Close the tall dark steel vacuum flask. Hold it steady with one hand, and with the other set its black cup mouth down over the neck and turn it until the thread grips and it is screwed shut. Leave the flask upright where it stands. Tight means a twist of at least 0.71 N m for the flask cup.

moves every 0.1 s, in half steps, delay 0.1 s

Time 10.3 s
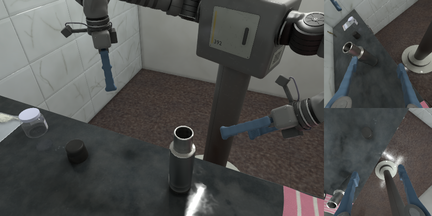C539 R454606407501600501475499597124e446549489 L553623359434567535574547549124e678577355

R392600437498534501500 L472602434572462519500
R397606439498534501500 L458600443573466517500
R399612441497534503500 L445594457572470515500e434580470
R411616447497534503500 L437578477563476514500
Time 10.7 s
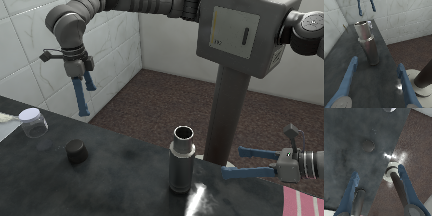C539 R436623397502600501494499600124e447558479 L550639348420544542555526579124e674585353

R420618454497532503500 L431560495551482510500
R439612464497528503500 L438542507533490507500
R457602472499524503500 L448524514519494503500
R474582482499520503500 L466512513
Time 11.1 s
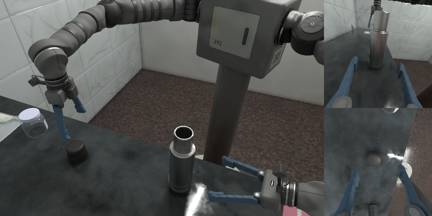C539 R422642389501600501513499599124e450570467 L539651345413525543545502589124e663598349

R487560490499514503500
R493538494
L498500501
R499508498498502501500
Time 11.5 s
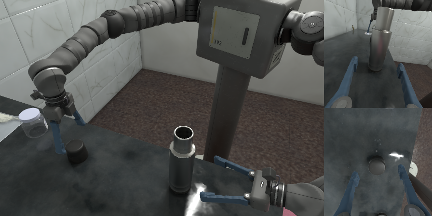C539 R419654387501600501522499598124e453577462 L535652347413523543544499590124e661601348

hold
hold
hold
R500510500500500500491 L491502504500500500494
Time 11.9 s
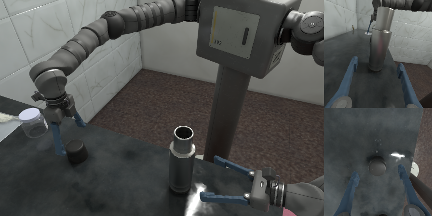C539 R419655387500600500523500597124e453578463 L535652347412523543544500590124e661601348

R500524500500500500481 L478504511500500500487
R499550498 L457510521
R499570498501500502472 L439514530498500501484
R501578497 L423518539
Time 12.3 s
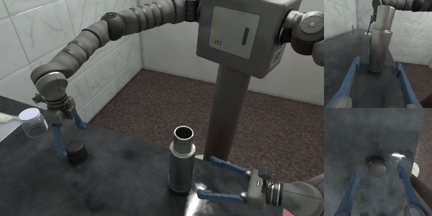C539 R419658387500600500523500597111e453580462 L532653348413523543544500590111e659602348

R501574497 L416520539498500501494
R501558497 L422520537
R499540498 L433516531500500500500
R499522498 L451512523e461514494
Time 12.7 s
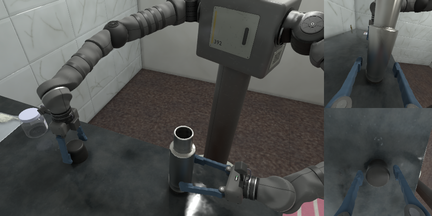C539 R419670387500600501523499597096e456587459 L519656354413522543544500590098e650608347

R500510500 L467508515
L482504509
hold
hold
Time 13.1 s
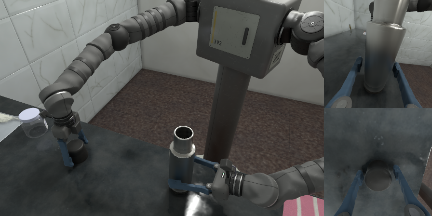C539 R419673387500600500523500597096e457589459 L512658357413522543544500590098e644610346

R500500500500500500460 L501500502500500500460
R500500500500500500460 L500500500500500500460
R500500500500500500460 L500500500500500500460
hold
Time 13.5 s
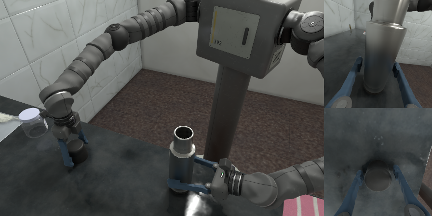C539 R419673387500600500523500597089e456589459 L512658357413522543544500590098e644610346

R500500500500500500460
R500500500500500500490 L500500500500500500460
R500500500500500500490 L500500500500500500490
R500500500500500500490 L500500500500500500490
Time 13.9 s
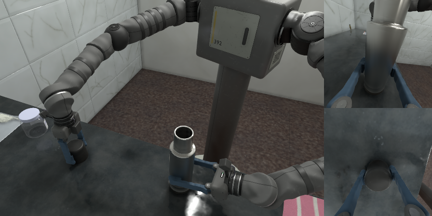C539 R419673387500600500523500597072e456589459 L512658357413522543544500590072e644610346

L500500500500500500490
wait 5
R500484500
R500464500
R506430498e484466519
R516402496
R538382487499500498500
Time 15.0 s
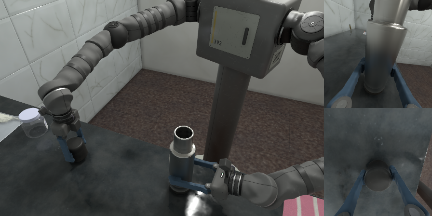C539 R419668387499600500523500597072e455586460 L512658357413523543544500590072e644610346

R561376480499502498500
R590382471499504498500
R605392467501504497500
R615398466501504497500
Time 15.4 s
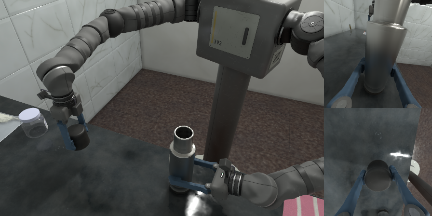C539 R428649384499600499524501597072e452575464 L512658357413522543544500590072e644610346

R618402462501504497500
R618402462501504497500
R618402462502504499500
R620404462502504499500
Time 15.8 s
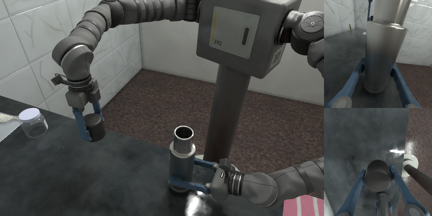C539 R447632378500600499526501597072e454565461 L512658357413522543544500590072e644610346

R620406462500506500500
R625412462e543456455
R627416461499504498500
R632426459499504498500
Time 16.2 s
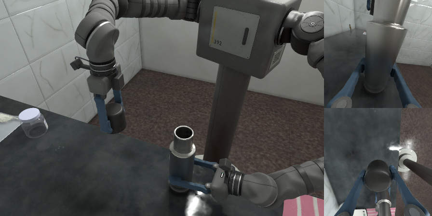C539 R467616371499600500529501596072e460556455 L512658357413522543544500590072e644610346

R633436456
R637454455500504500500
R635472456500504500500
R624488460500504500500
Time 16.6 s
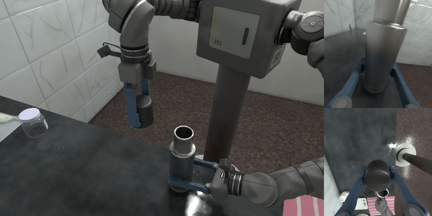C539 R489605364500600499531501595072e470550446 L512658357413522543544500590072e644610346

R611500465
R590508471499502498500
R573516478
R552518484e525520477
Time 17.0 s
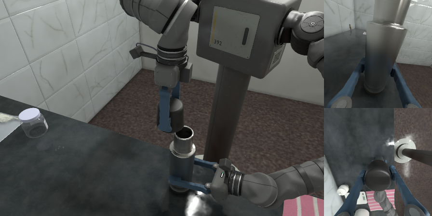C539 R508604358500600500533500595072e481549437 L512658357413522543544500590072e644610346

R534516489
R517512493
hold
R502502499
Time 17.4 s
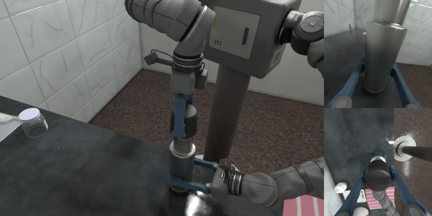C539 R515607356500600500533500594072e484552433 L512658357413522543544500590072e644610346

hold
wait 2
R500502500
R498506501
R498512501
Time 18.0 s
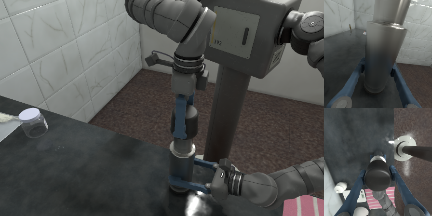C539 R515607356500600500533500594072e484552433 L512658357413522543544500590072e644610346

R498514501
R500516500
R500514500
R500516500
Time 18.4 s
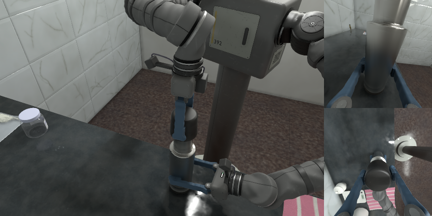C539 R515609356500600500533500594072e484553433 L512658357413522543544500590072e644610346

R500514500
R500516500
R500514500
R500514500
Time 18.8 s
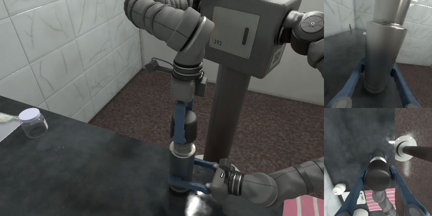C539 R515612356500600500533500594072e483555433 L512658357413522543544500590072e644610346

R500514500
R500516500
R500516500
R500516500
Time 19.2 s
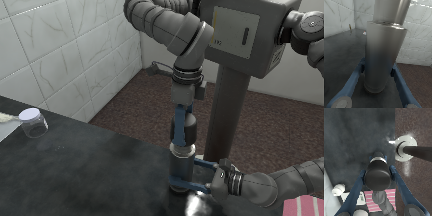C539 R515614356500600500533500594072e483556433 L512658357413522543544500590072e644610346

R500514500
R500514500
R500514500
R500514500
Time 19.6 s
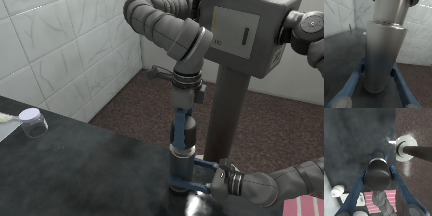C539 R515617356500600500533500594072e482558433 L512658357413522543544500590072e644610346

R500514500
R500514500
R500516500
R500516500
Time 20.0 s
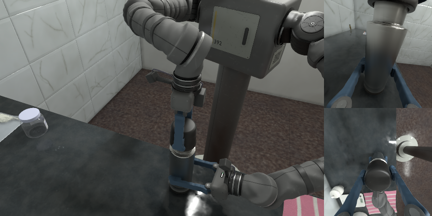C539 R515619356500600500533500594072e482559433 L512658357413522543544500590072e644610346

R500516500
R500514500
R500514500
R500512500
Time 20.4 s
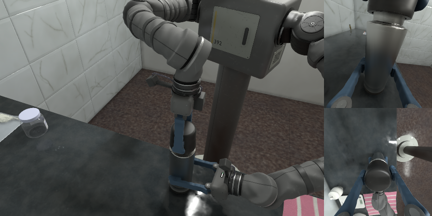C539 R515622356500600500533500594072e482561433 L512658357413522543544500590072e644610346

R500500500 L500500500
hold
hold
hold
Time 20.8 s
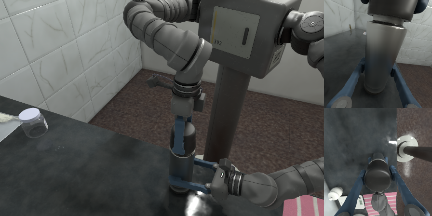C539 R515622356500600500533500594072e482561433 L512658357413523543544500590072e644610346

hold
hold
R499500498500526500500
R499500498500554500500
R500500500500588500500
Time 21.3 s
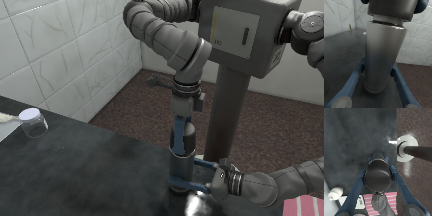C539 R515622356500600500535500594072e482561433 L512658357413523543544500590072e644610346

R500500500500610500500
R500502500498624501500e496526500
R500502500498630501500
R500502500498632501500
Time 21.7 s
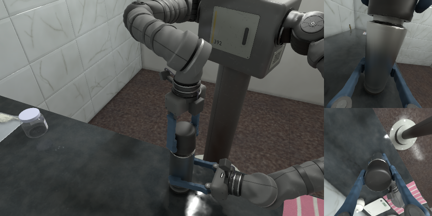C539 R515622356500600500580500560072e482563432 L512658357413522543544500590072e644610346

R499502498498634501500
R499502498498634501500
R499502498500634500500e501530497
R497502499498632501500e501532497
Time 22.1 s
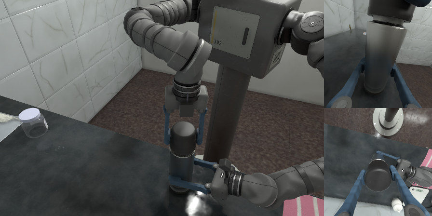C539 R515623356500600500599500489072e482567432 L512658357413522543545500590072e644610346

R497502499498632501500e501534497
R497502499498632501500e501526497
R497502499500634500500e502516499
R497502499501634502500e502506499
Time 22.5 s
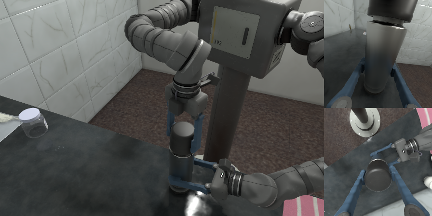C539 R515623356501600500564499424072e482572432 L512658357413522543544500590072e644610346

R498502501501632502500e500502500
R500502500501632502500e500498500
R498502501501632502500e502502499
R498502501501634502500e502500499
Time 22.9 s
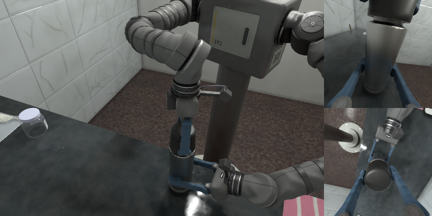C539 R515623356501600500494500400072e482573432 L512658357413522543544500590072e644610346

R498502501501634502500e502502499
R498502501501634502500e502498499
R498502501500630500500e504504499
R498502501500616500500e505510496
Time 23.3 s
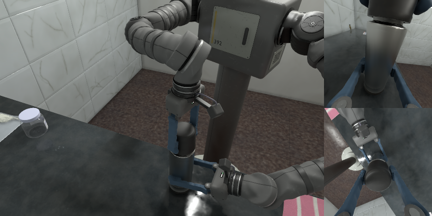C539 R515623356501600499427500432072e482574432 L512658357413522543544500590072e644610346

R500502500502596499515
R500502500503562501500
hold
hold
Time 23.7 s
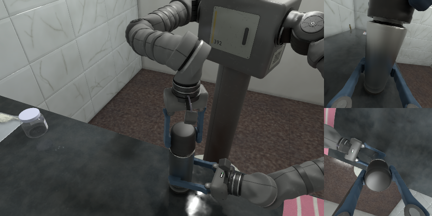C539 R515623356500600499401500484076e483575431 L512658357413522543544500590072e644610346

R501500502500498500500
R500498500500474500500
R500498500500446500500
R500498500500410500500
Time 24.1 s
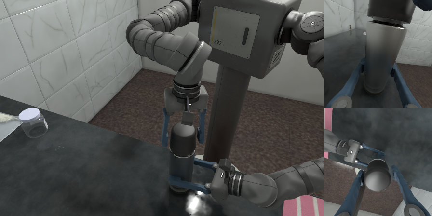C539 R515623356500600500401500485087e483575431 L512658357412522543544500590072e644610346

R500500500500386500500
R500500500500372500500
R500500500500366500500
R500500500500364500500e495478504
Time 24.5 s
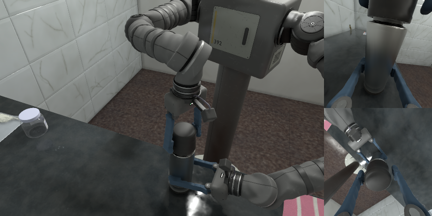C539 R515623356500600500425500434087e482571432 L512658357412522543544500590072e644610346

R500500500500364500500
R500500500500364500500
R500500500500368500500
R500500500500382500500
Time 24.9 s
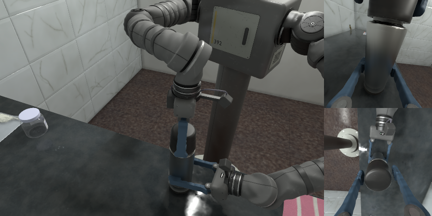C539 R515623356500600500494500400087e482567432 L512658357413522543544500590072e644610346

R500500500500402500500
R500500500500438500500
R500500500499468498500
hold
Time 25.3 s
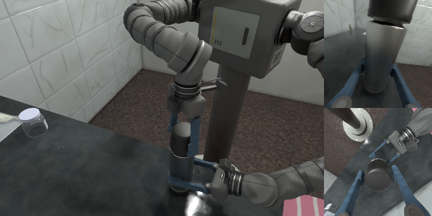C539 R515623356500600500551500414087e482563432 L512658357412522543544500590072e644610346

R500500500500498500460
R500500500500500500460
R500500500500500500460
hold
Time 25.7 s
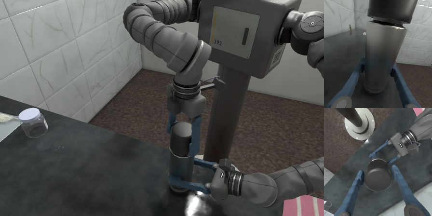C539 R515623356500600500555500416087e482563432 L512658357412522543544500590072e644610346

hold
R500500500500500500460
R500500500500500500490
R500500500500500500490
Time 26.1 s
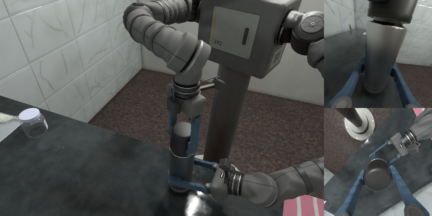C539 R515623356500600500555500417072e482563433 L512658357413522543544500590072e644610346

R500500500500500500490
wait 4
R500500500500526500500
R500500500500556500500
R500500500500592500500e499522498
R500500500500616500500
R500500500500630500500
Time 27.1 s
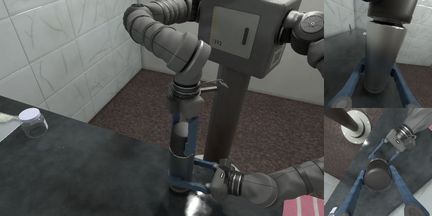C539 R515623356500600500533500405072e482565432 L512658357413522543544500590072e644610346

R500500500500636500500
R500500500500638500500
R500500500500634500500
R500500500500620500500
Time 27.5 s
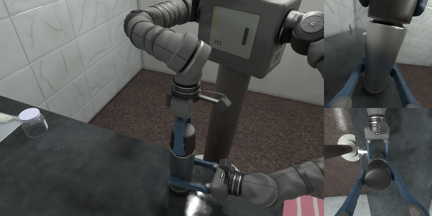C539 R515623356500600500459500409072e482569432 L512658357413522543544500590072e644610346

R500500500500600500500
R500500500500576500500e503522497
R500500500500556500500
R500500500500544500500
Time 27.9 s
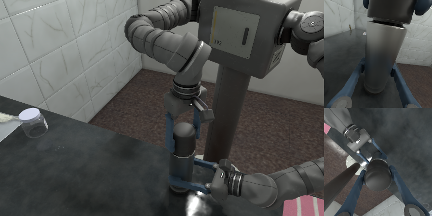C539 R515623356500600500414500449072e482573432 L512658357413522543545500590072e644610346

R499500498500540500500
R499500498500540500500
R499500498500538500500
R500500500498530501500
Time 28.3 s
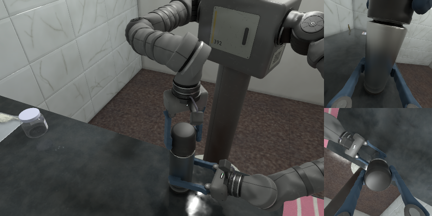C539 R515623356501600500405501470072e482574431 L512658357414522545546500589072e643610345

hold
hold
hold
hold
